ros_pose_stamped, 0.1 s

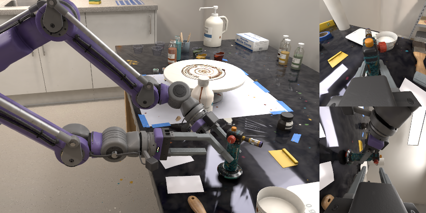R 634 422 134, 74 66 -10, 16 -2 99, 40. L 696 501 76, 84 -10 -53, -11 -99 0, 36. Camera 894 -204 607, -47 74 -47, 84 54 1
right_pose: {position: {x: 0.6341, y: 0.4223, z: 0.1339}, orientation: {x: 0.343, y: 0.659, z: 0.626, w: 0.237}}
right_gripper: {position: 0.0400}
left_pose: {position: {x: 0.6956, y: 0.5009, z: 0.0758}, orientation: {x: 0.874, y: -0.050, z: 0.483, w: 0.028}}
left_gripper: {position: 0.0359}

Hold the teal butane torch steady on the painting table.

right_pose: {position: {x: 0.6339, y: 0.4222, z: 0.1340}, orientation: {x: 0.343, y: 0.659, z: 0.626, w: 0.237}}
left_pose: {position: {x: 0.6898, y: 0.4945, z: 0.0738}, orientation: {x: 0.870, y: -0.092, z: 0.481, w: 0.051}}
left_gripper: {position: 0.0260}
